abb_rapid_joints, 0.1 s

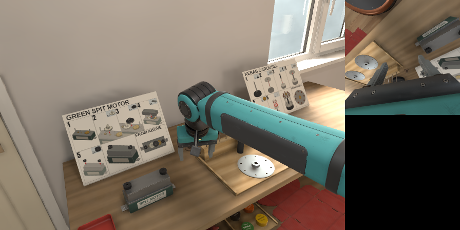R joints -15 -29 120 -9 74 32, 416 62 205, 29 -7 -95, 26 96 1, 82. Base. Camera -115 296 651, 85 -27 -46, -34 -94 -8
MoveAbsJ [-15.0,-29.0,119.9,-8.7,73.8,31.6], vmax, fine, tool0;
g_MoveTo 82.0;
Set_base [0.0,0.0,0.0];

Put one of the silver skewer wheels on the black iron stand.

MoveAbsJ [-3.4,-30.0,122.6,-8.2,68.3,23.4], vmax, fine, tool0;
g_MoveTo 76.0;
Set_base [0.0,0.1,0.0];
